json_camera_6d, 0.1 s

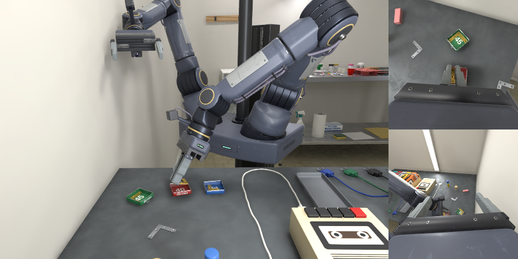R -151 -202 705, 23 65 -73, -97 9 -23, 110. L -47 127 684, -44 90 2, -28 -15 95, 9. Camera 379, -3 -95 -31
{"right": {"position": [-0.151, -0.202, 0.705], "rotation": [0.082, -0.758, -0.647, -0.969, 0.092, -0.230], "gripper": 0.110}, "left": {"position": [-0.047, 0.127, 0.684], "rotation": [-0.852, -0.417, -0.316, -0.277, -0.153, 0.949], "gripper": 0.009}}

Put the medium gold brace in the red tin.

{"right": {"position": [-0.151, -0.202, 0.705], "rotation": [0.082, -0.759, -0.646, -0.969, 0.091, -0.230], "gripper": 0.110}, "left": {"position": [-0.046, 0.129, 0.683], "rotation": [-0.853, -0.417, -0.316, -0.276, -0.153, 0.949], "gripper": 0.000}}
